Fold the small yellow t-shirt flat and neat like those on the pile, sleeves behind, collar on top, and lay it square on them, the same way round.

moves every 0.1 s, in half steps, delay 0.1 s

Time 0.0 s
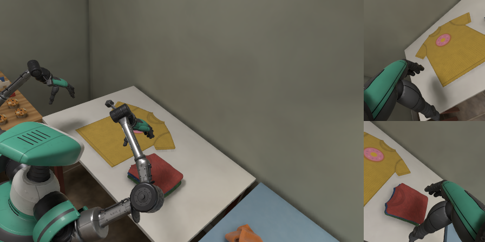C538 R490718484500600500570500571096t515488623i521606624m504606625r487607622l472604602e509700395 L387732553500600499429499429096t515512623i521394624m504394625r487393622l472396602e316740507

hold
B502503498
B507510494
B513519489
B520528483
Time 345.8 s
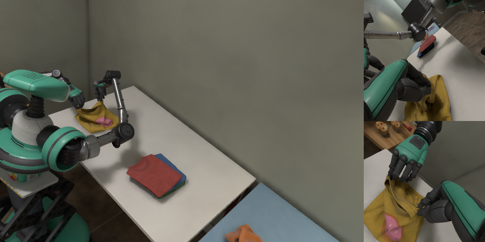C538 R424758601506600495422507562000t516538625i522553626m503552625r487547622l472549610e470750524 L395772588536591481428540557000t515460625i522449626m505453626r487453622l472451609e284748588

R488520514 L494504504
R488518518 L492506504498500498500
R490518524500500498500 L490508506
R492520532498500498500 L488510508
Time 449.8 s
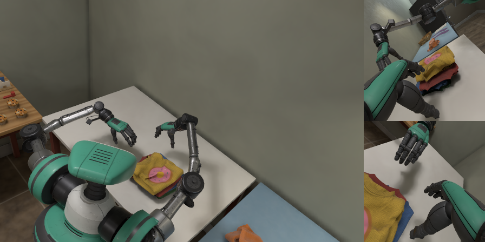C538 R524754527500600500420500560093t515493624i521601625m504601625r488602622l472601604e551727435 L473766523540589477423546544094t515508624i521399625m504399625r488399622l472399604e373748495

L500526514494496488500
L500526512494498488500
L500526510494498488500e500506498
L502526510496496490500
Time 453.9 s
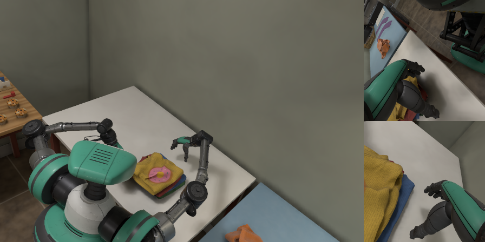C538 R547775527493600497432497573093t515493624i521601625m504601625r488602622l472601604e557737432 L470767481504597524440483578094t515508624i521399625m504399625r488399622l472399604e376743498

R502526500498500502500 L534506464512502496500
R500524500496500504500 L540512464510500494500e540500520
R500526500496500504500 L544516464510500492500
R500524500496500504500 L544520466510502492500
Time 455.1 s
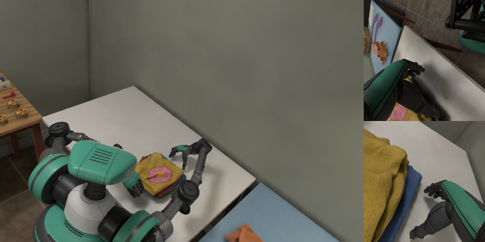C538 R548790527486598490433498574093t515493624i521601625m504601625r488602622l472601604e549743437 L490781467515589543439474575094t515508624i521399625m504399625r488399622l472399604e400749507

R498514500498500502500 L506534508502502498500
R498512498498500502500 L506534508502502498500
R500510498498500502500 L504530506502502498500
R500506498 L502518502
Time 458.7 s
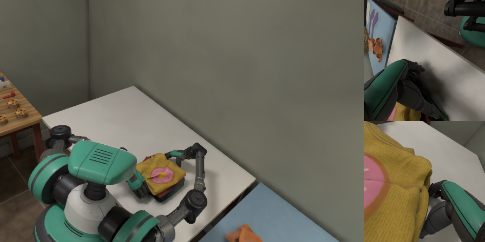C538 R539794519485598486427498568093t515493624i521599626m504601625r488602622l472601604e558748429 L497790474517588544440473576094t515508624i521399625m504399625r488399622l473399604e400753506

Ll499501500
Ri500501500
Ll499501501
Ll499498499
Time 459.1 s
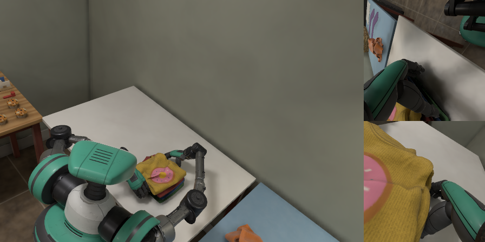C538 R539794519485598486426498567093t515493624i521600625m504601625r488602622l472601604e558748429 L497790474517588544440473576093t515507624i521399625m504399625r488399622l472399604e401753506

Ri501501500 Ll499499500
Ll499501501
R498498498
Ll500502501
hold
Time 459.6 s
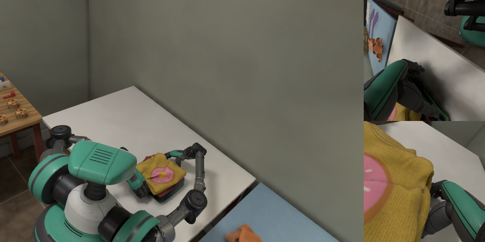C538 R539794519485598486426498567093t515493624i521601625m504601625r488602622l472601604e559748429 L497790474517588544440473576093t515507624i521399625m504399625r488399622l472399604e401753506

hold
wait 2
R502498504i500501500 L494500494
R506498508t501499500 L490500490l500501500
R510498512 L488500488l500499500
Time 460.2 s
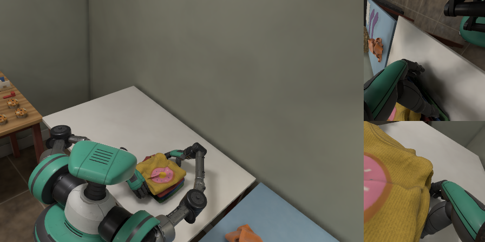C538 R539794520485598486426498567094t515493624i521602625m504601625r488602622l472601604e558748430 L496790474517588545440473576093t515507624i521399625m504399625r488399622l472400605e400753506

R512498512i500499500 L488498488
R510498512500498500500t500501500 L488498488500502500500l501500500
R510498510 L488498488l501500500
R508496508 L490496490
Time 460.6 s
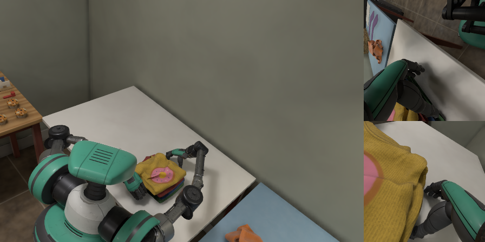C538 R541794522485598486426498567094t515492624i521601625m504601625r488602622l472601604e554747433 L494790472517588545441473576093t515507624i521399625m504399625r488399622l472399604e399753506

R508496506502500498500 L492494490l499499500
R506492506504500496500 L492492492498500502500
R504486506506500496500 L492488492498502504500
R504478504506500496500 L494480492498502504500
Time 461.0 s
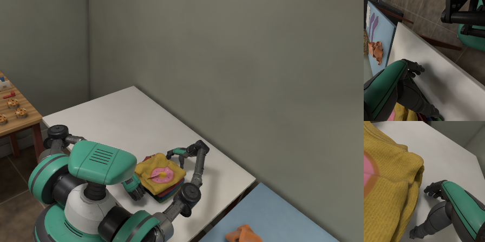C538 R543792524486598487425498566093t515493624i521601625m504601625r488602622l472601604e552746435 L491789470517588544441473577093t515507624i521399625m504399625r488399622l472399604e398753506

R504472502508500494500 L494474492496500502500
R504466502508500494500 L496470494496500502500
R502464502508500496500 L496466496496500502500
R502462502506500496500 L498464498496500502500
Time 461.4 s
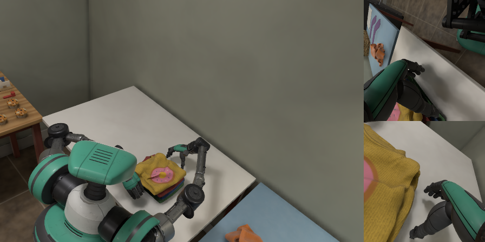C538 R544786524490599493425498566093t515493624i521601625m504601625r488602622l472601604e555744433 L490783468516590542443474578093t515507624i521399625m504399625r488399622l472400605e399751506

R500460500506500494500 L498466500496498504500
R498458496504498492500e512472492 L496464504492494504500
R498456494500498490500 L494462510488492504500
R494450490498498488500 L490460522486488506500
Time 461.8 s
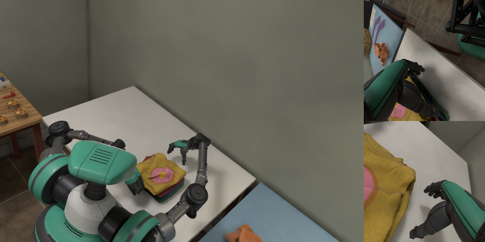C538 R545778524495600496425499566093t515493624i521601625m504601625r488602622l472601604e558740431 L489775468512592537441476577093t515507624i521399625m504399625r488399622l472400605e400748507

R492448484496496488500 L484458532486486506500
R492446480496496490500 L480458538486486504500
R490448478496496490500 L480460540486488504500
R488458478498498490500 L484468540486488506500
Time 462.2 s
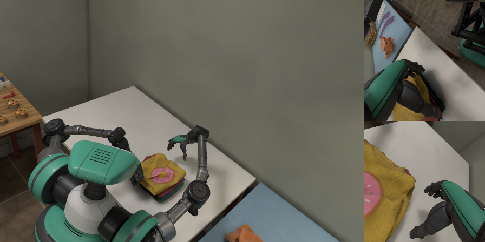C538 R543767521504600493423507564093t515493624i521601625m504601625r488602622l472601604e558733430 L486767475506596528435482574093t515507624i521399625m504399625r488399622l472400605e396745506

R486468478498498488500 L488476538486488506500
R484480476496498490500 L494484536488488508500
R480490476494498492500 L502492534490488508500
R474496474494498492500 L510496534492490510500
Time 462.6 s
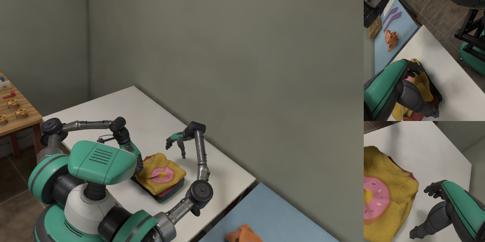C538 R540761516512599491423515562093t515493624i521601625m504601625r488602622l472601604e561729427 L484762483498598519429486569093t515507624i521399625m504399625r488399622l472400605e394744506

R472498470494498492500e512488486 L514498536492492510500e522492508
R470498466494500494500e512486486 L516498536492492510500
R470496468494500494500 L516498536492490508500
R474496474494500494500 L514496530494490508500
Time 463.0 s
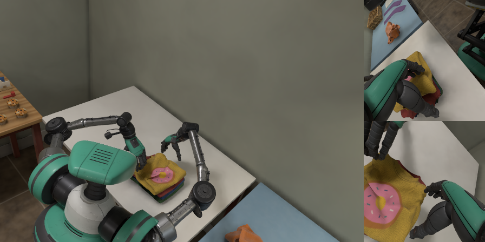C538 R534760510517598487424522561093t515493624i521601625m504601625r488602622l472601604e563727425 L487762490490599512426484565093t515507624i521399625m504399625r488399622l472400605e398742507

R480500480494500494500 L512498524494492508500
R488500486496498496500 L508500518496494508500
R492500492498498496500 L504502510496496506500
R496504498498500498500 L498504504
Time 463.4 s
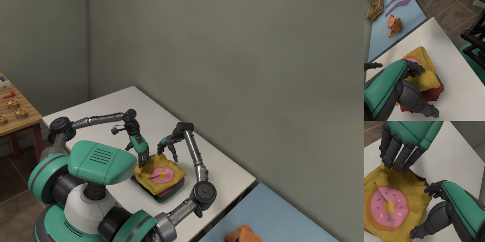C538 R530760506521596484424527560093t515493624i521601625m504601625r488602622l472601604e563726424 L489762495484598507423483562093t515507624i521399625m504399625r488399622l472400605e403742508

R496506500 L496508502500498500500
R496512502 L498512502
R498514502 L498512502
R498514500 L498512500
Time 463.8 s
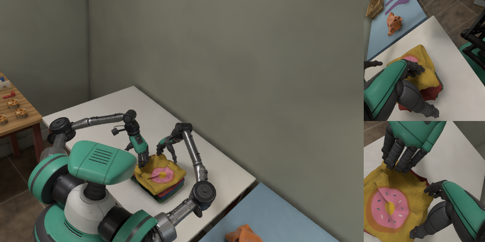C538 R529762506522596483425528560093t515493624i521601625m504601625r488602622l472601604e563726424 L489764496483598507423482561093t515507624i521399625m504399625r488399622l472400605e402743508

R498512500 L498512500
R496512502 L498514500
R496512504 L496512502
R494512504 L494510504
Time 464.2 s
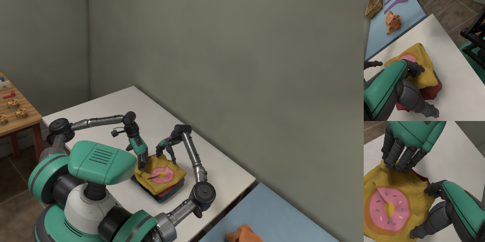C538 R529765506522596483425528560093t515493624i521601625m504601625r488602622l472601604e563728425 L488767496483598507423482561093t515507624i521399625m504399625r488399622l472400605e401744508

R494510504 L494510504
R494508502 L494510504
R494508502 L494508504
R494508504 L494508504
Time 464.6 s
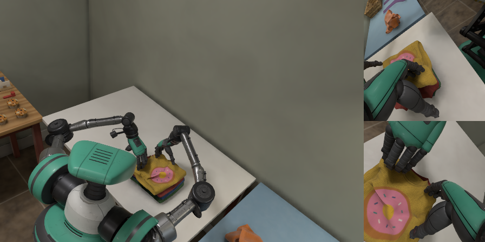C538 R528767507522596483425528560093t515493624i521601625m504601625r488602622l472601604e562729425 L487769497483598507423483561093t515507624i521399625m504399625r488399622l472400605e400745507

R494508504 L494508504
R494508504 L494506504
R494506504 L494506502
R494506504 L494506502
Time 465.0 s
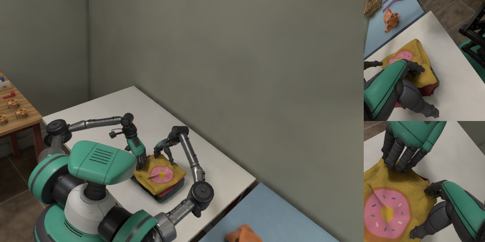C538 R527769508522596483425528560093t515493624i521601625m504601625r488602622l472601604e562730426 L486770498483598507423483561093t515507624i521399625m504399625r488399622l472400605e398745507

R494506504 L494508504
R494506504 L494508504
R494506504 L494506504
R494508504 L494506504
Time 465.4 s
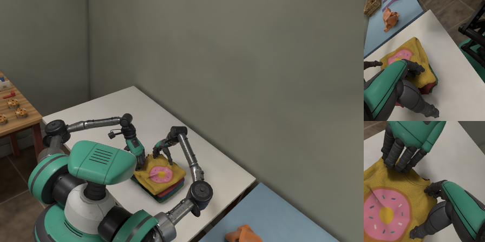C538 R525771509522596483425528560093t515493624i521601625m504601625r488602622l472601604e561730427 L485772499483598507423483561093t515507624i521399625m504399625r488399622l472400605e397746506

R494508504 L494506504
R494506504 L494506504
R494506502 L494506504
Lm500501500
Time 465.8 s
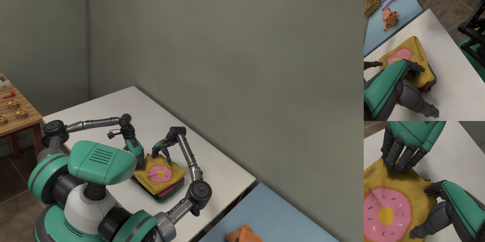C538 R524772510521596483425527560093t515493624i521601625m504601625r488602622l472601604e560731428 L483773500483598507423483561093t515507624i521399625m504398625r488399622l472400605e395747506

Ri499501500
hold
L500502500
hold
R500496502m500501500e500490498 L500494500
R500490502m500501501 L498488500
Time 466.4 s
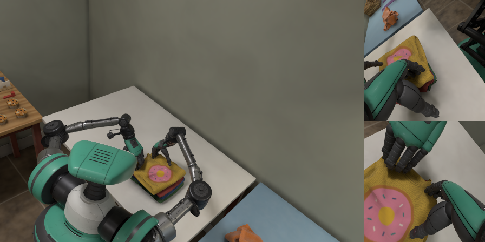C538 R524773510521596483425527560093t515493624i521601625m504601625r488602622l472601604e560731428 L483774500483598506423483561093t515507624i521399625m504399625r488399622l472400605e395747506

R498486502 L498484500
R498484500 L500480500
R498482500m500499499 L500480500
R500482500 L498480500
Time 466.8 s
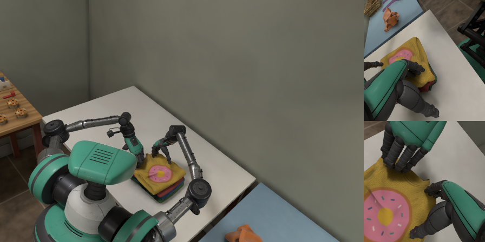C538 R524770510522596483424528560094t515493624i520601625m504602626r488602622l472601604e560729429 L483771500483598507423483561093t515507624i521399625m504399625r488399622l472400605e396746506

R500480500 L498480502
R500480500 L498480502
R500478500 L496484502500500498500
R500478500 L494486504498500496500
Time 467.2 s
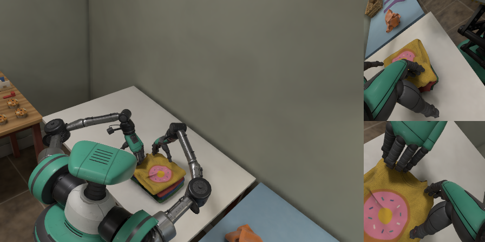C538 R524766511521596483425528560093t515493624i520601625m504601625r488602622l472601604e559728429 L483767500483598507423483561093t515507624i521399625m504399625r488399622l472400605e396745506

R504476500502500502500 L492490510494498490500
R508476500504500504500 L488490518492494484500e466500488
R516476500504500504500 L482490528490494480500e458500484
R520474500504500504500 L478492536490494480500
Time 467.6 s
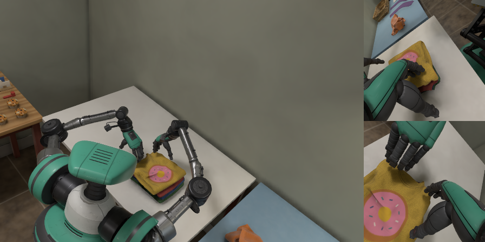C538 R525761511520597484424526560093t515493624i520601625m504601625r488602622l472601604e559726428 L481764502490599503421491560093t515507624i521399625m504399625r488399622l472400605e392745505

R526474500504500506500 L476494542490494480500
R528474500 L476494546490496478500
R528476500502498504500 L478496546490496478500
R526474500504498504500 L478498544490494480500
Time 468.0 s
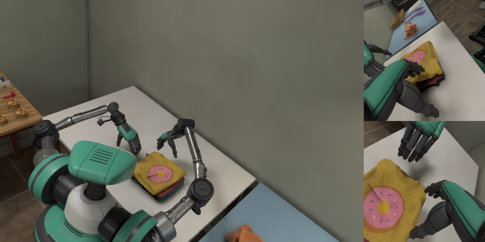C538 R530756511517598487423521560093t515493624i520601625m504601625r488602622l472601604e560725427 L478763511506600494418508557093t515507624i521399625m504399625r488399622l472400605e384746502

R524474498504500504500 L482498540490494480500
R520472498504500506500 L486500534490494480500
R518474498 L488504530490494480500
R516474498502500504500 L490510528490494482500
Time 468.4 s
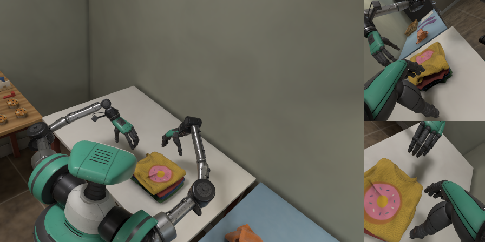C538 R535750511513599490422517560093t515493624i520601625m504601625r488602622l472601604e562724425 L475762519521597487418525552093t515507624i521399625m504399625r488399622l472400605e379748499

R514474498502500504500e500486496 L492516528490494482500
R514474498504500504500 L494520524492494482500
R512474498504500504500 L494522522492494484500
R512478498502500504500 L496524520492494486500
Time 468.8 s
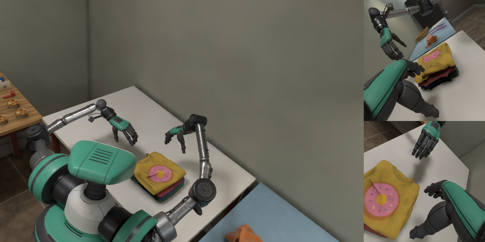C538 R538745510510599492422513561093t515493624i520601625m504601625r488602622l472601604e562722424 L474765525535591481421540546093t515507624i521399625m504399625r488399622l472400605e377750497

R510478498502500504500 L498522518492496486500
R508480498 L498522516492496486500
R508482498502500502500 L498520514494496488500
R506484498502500502500 L498518512496496490500
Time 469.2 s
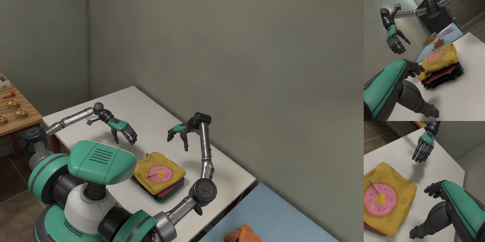C538 R540741510508599494421510561093t515493624i520601625m504601625r488602622l472601604e562721424 L473770529546586476424551540093t515507624i521399625m504399625r488399622l472400605e376753496

R504490498 L498512506
L500504502
hold
hold
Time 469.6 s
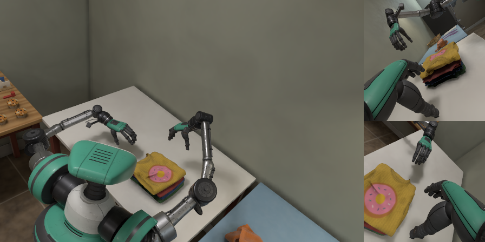C538 R541738510507600495421509561093t515493624i520601625m504601625r488602622l472601604e562720424 L473773531550583475426556537093t515507624i521399625m504399625r488399622l472400605e376754495

L506498496498502498500
L512496494496502496500
L518496492496502494500
L520494490498504494500
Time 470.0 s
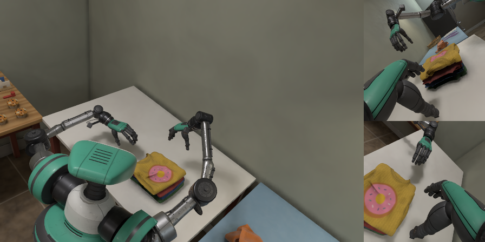C538 R541739510507600495421509561093t515493624i520601625m504601625r488602622l472601604e562720424 L475772530551582473427558537093t515507624i521399625m504399625r488399622l472400605e377755496

L522494488498504494500e510502506
L522494488496504492500
L524496488496504492500
L526496486496504492500
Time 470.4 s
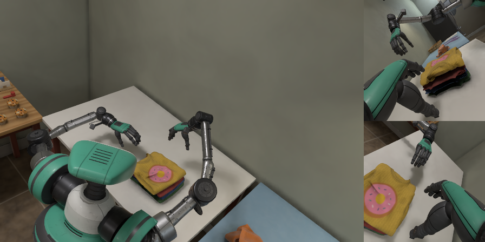C538 R541738510507600495421509561093t515493624i520601625m504601625r488602622l472601604e562720424 L480771527554578470431562538093t515507624i521399625m504399625r488399622l472400605e379756497

L528498484496504492500
L528498482494506490500
L530498480494506490500
L530498480496506490500e520526502
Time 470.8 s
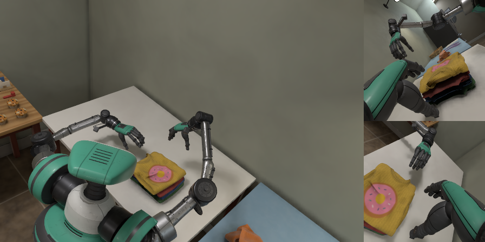C538 R541739510507600495421509561093t515493624i520601625m504601625r488602622l472601604e562720424 L486770524558573464437568538093t515507624i521399625m504399625r488399622l472400605e382759498

L530498480496506492500e520528502
L530500478496506492500e522528500
L530500476496504494500e522528498
L528502476496504494500
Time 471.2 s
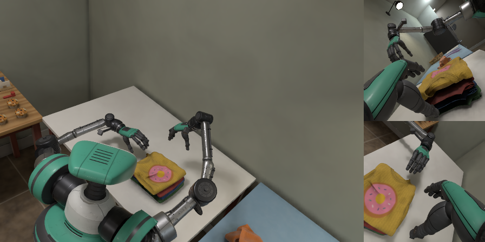C538 R541738510507600495421509561093t515493624i520601625m504601625r488602622l472601604e562721424 L493770519561569460443573538093t515507624i521399625m504399625r488399622l472400605e387764498

L528502476496506494500
L530502476498506496500
L530502476498506496500
L530500474498504496500
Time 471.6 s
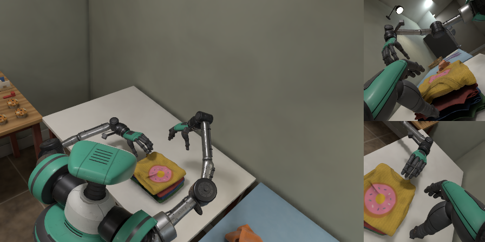C538 R541739510507600495421509561093t515493624i520601625m504601625r488602622l472601604e562721424 L499771513561566456447575539093t515507624i521399625m504399625r488399622l472400605e392769498

L530500474
L530498476
L530500478
L528500478
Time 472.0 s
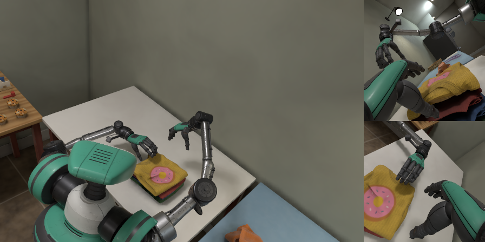C538 R541738510507600495421509561093t515493624i520601625m504601625r488602622l472601604e562721424 L505770508561565454448576539094t515508624i521399625m504399625r488399622l472400605e395771498

L526500480
L522500482e508500504
L514500490
L504500496
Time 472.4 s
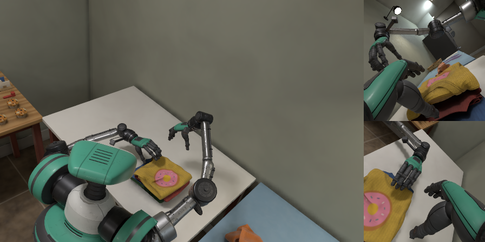C538 R541739510507600495421509561093t515493624i520601625m504601625r488602622l472601604e562721424 L510770504561565454448576539094t515508624i521399625m504399625r488399622l472400605e398772499

hold
hold
hold
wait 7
R506500492500506500500 L496496502
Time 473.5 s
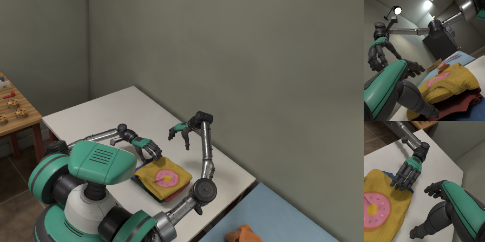C538 R541739510507600495421509561093t515493624i520601625m504601625r488602622l472601604e562721424 L510771504561565454448576539093t515508624i521399625m504399625r488399622l472400605e398772499

R512502484500512500500 L492492506
R516506478502516502500 L488490510
R516508476502516502500 L488488510
R518508476502518500500e530504460 L486488508
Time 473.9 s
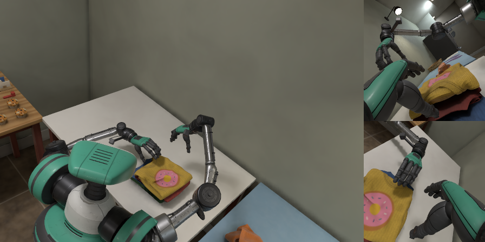C538 R543739506506600495427508568093t515493624i520601625m504601625r488602622l472601604e566722420 L508769505561565454448576539093t515507624i521399625m504399625r488399622l472400605e397771499

R518508474500520500500e528502458 L486490508
R518508472500520502500e528506456 L486490508502500502500
R520510470502520502500e528508454 L486488508502500504500
R520512470502522502500 L486488508504500506500
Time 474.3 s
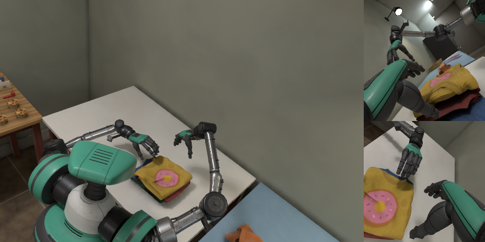C538 R547742501505600495438507578093t515493624i520601625m504601625r488602622l472601604e572723411 L505767507561565455448576539093t515507624i521399625m504399625r488399622l472400605e396770499

R520510470502524502500 L484486508504502506500
R520514468500526500500 L482488506504502506500
R520514470500526500500 L482488506504500506500
R518514470502526502500 L482488506504500506500
